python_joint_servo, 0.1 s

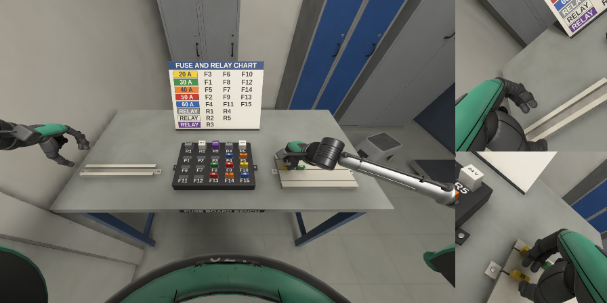R joints 39 66 -63 121 27 -61 64, 440 -229 59, 2 -1 -100, 100 -1 2, 19, tips 15 30 124, 24 63 125, 6 64 125, -10 40 66, -22 39 60. L joints -29 57 40 121 63 -71 7, 385 447 184, 0 0 -100, -100 1 0, 47, tips 15 -15 124, 24 -78 126, 7 -78 125, -10 -40 66, -22 -39 60. Torso joints 361. Base. Head 0 49. Camera 90 0 554, 64 0 -77, 0 -100 0
right.servo_j([0.676, 1.160, -1.105, 2.110, 0.471, -1.057, 1.124])
right.gripper.move(0.019)
right.move_thumb(0.015, 0.030, 0.124)
right.move_index(0.024, 0.063, 0.125)
right.move_middle(0.006, 0.064, 0.125)
right.move_ring(-0.010, 0.040, 0.066)
right.move_little(-0.022, 0.039, 0.060)
left.servo_j([-0.503, 0.988, 0.702, 2.108, 1.093, -1.244, 0.120])
left.gripper.move(0.047)
left.move_thumb(0.015, -0.015, 0.124)
left.move_index(0.024, -0.078, 0.126)
left.move_middle(0.007, -0.078, 0.125)
left.move_ring(-0.010, -0.040, 0.066)
left.move_little(-0.022, -0.039, 0.060)
torso.move(0.361)
base.move(0.000, 0.000, 0.000)
head.move(0.001, 0.852)

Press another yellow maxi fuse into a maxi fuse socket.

right.servo_j([0.661, 1.148, -1.113, 2.091, 0.452, -1.043, 1.131])
right.gripper.move(0.018)
right.move_thumb(0.015, 0.031, 0.124)
right.move_index(0.024, 0.062, 0.125)
right.move_middle(0.006, 0.063, 0.125)
right.move_little(-0.021, 0.039, 0.060)
left.move_index(0.024, -0.077, 0.126)
left.move_ring(-0.010, -0.040, 0.065)
left.move_little(-0.021, -0.039, 0.059)
